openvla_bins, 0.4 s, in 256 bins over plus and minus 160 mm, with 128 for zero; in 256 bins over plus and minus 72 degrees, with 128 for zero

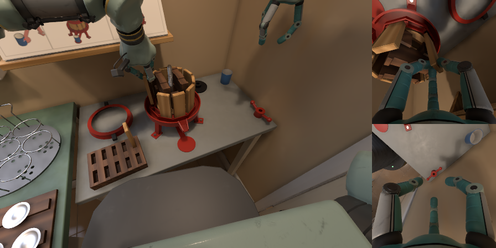R 259 -272 467, -1 62 78, 77 -49 40, 53, tips 0 -34 146, 30 17 146, -30 17 147. L -132 -162 501, -3 33 94, -100 6 -5, 6, tips 0 15 146, 6 -7 143, -5 -7 143. Base. Head -11 51. Camera 523, 0 -62 -78

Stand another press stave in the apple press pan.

128 128 128 128 128 128 94 128 128 128 128 128 128 128 128 128 128 135 134 131 126 127 0 128 128 128 128 128 128 128 128 128 128 128 128 128 128
